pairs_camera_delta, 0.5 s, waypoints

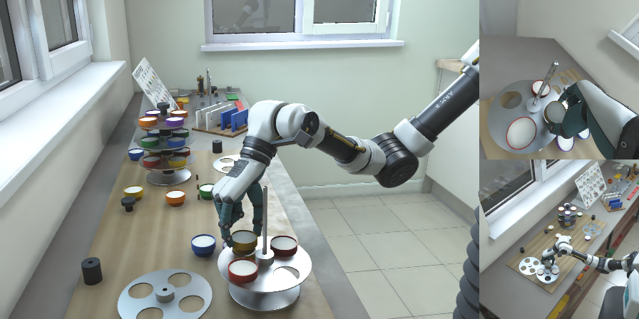R 5 138 759, 10 97 20, -80 20 -57, 30, tips 15 15 125, 15 74 125, 6 45 63, -10 43 56, -22 41 51. Base. Camera 504, -1 -93 -36

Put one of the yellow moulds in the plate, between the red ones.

position x=+0 y=+8 z=+2 grip=-15 thumb thumb_x=+0 thumb_y=+16 thumb_z=-2 index index_x=+2 index_y=-15 index_z=-2 middle middle_x=+0 middle_y=+0 middle_z=+0 ring ring_x=+0 ring_y=+0 ring_z=+0 little little_x=+0 little_y=+0 little_z=+0 | base forward=+0 left=+0 turn_left=+0.0
